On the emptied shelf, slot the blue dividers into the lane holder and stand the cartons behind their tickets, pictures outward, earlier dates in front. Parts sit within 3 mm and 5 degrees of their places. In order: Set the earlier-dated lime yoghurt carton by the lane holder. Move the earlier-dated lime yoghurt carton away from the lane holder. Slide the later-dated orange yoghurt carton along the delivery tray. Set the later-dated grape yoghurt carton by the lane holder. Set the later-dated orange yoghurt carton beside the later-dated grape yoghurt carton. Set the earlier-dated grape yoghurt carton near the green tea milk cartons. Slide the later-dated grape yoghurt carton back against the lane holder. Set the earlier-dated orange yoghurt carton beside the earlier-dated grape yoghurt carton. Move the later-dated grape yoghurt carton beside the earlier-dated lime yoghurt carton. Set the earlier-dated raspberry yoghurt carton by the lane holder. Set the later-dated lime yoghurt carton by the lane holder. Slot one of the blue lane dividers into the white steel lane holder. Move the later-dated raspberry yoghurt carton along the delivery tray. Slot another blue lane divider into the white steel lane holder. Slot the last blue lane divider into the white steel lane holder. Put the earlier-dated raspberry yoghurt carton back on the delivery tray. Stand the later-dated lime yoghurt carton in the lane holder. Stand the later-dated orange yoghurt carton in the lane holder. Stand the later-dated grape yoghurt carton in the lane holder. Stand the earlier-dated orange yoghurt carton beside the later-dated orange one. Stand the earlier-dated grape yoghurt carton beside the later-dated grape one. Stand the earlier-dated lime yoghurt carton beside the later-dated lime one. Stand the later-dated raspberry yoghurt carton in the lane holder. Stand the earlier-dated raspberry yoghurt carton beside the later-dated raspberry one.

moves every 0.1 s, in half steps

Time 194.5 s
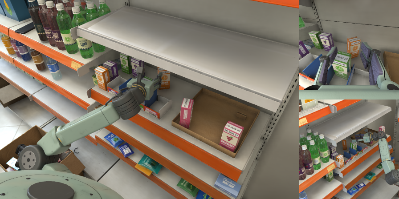C542 R496630430528525593596500471062e400656357

R555506543500462500500
R553508544498462501500
R548510545496464501500e608464556
R537516540496468501500e595492555
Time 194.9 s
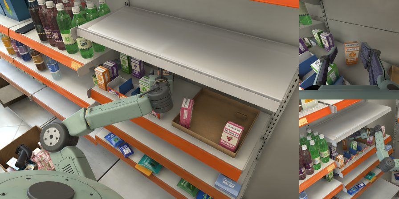C542 R507631439503526596600500497062e420643368

R524522535496476501500
R513518524498484500500
R503510511
hold
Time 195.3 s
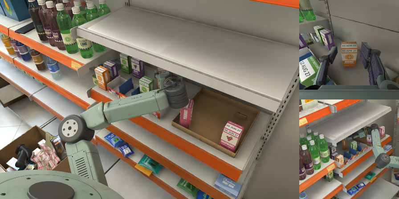C542 R510634444491528595600500510062e430643373

hold
hold
R505506503498498500500
R506510510498496500500
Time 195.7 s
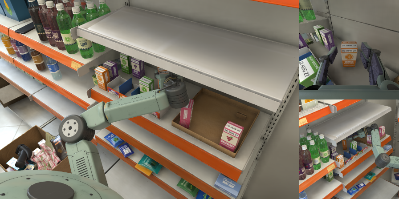C542 R510635444490529595599500510062e430643373

R501516519
R493520529
R491524537
R494522540
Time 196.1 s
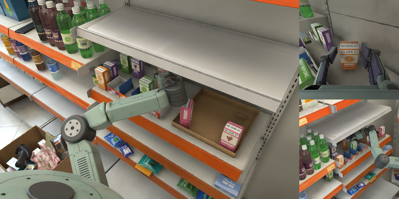C542 R509639450489529595599500512062e431645375

R497516530
R497512520
R498504508500500500500
hold
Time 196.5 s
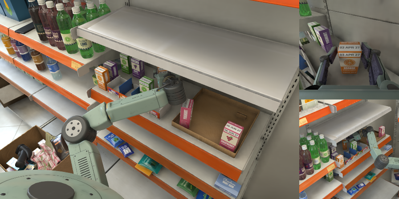C542 R509641454489529595599500512062e431647375

hold
R500500500500500500487
hold
hold
hold
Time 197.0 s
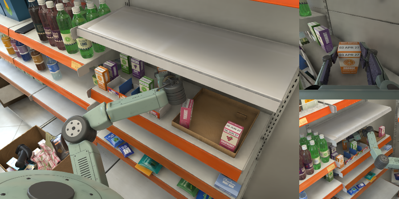C542 R509641454489529595599500512052e431647375

R500500500
R500492500
R499482498
R496472493502504500500
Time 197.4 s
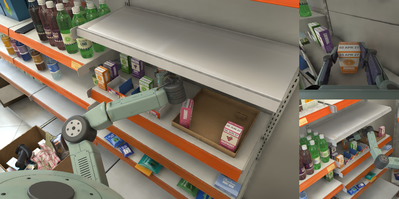C542 R509640454489529595599500512051e431646375

R491470487502506500500
R485472486502510500500
R485476486502510500500
R490486491
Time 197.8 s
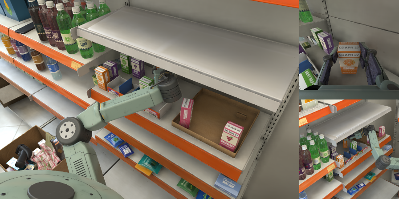C542 R506634451495528596600500506051e426646373

R497494495502502500500
R500500498
hold
R498498500500502500500
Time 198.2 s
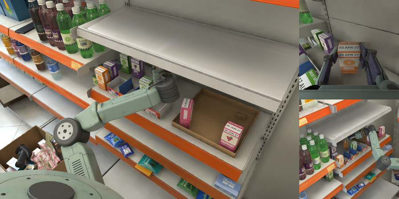C542 R506634451495528596600500505051e425646372

R487492493502508499500
R472484487504516499500
R454482486508526500500
R444484492510534501500
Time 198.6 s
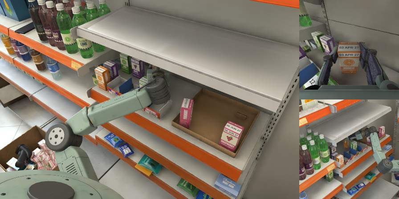C542 R501631449506525597600500494051e416650368

R438488501511538499500
R434488508509540498500
R434490508507540498500
R433490506504540499500
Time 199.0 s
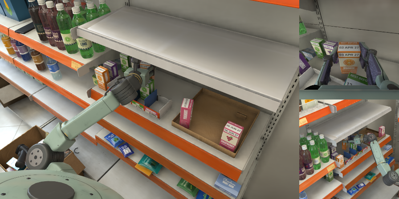C542 R488629449532519593594500467051e399664359

R442492494498538501500
R447492482493534502500
R460496471490528506500
R468506471490524508500
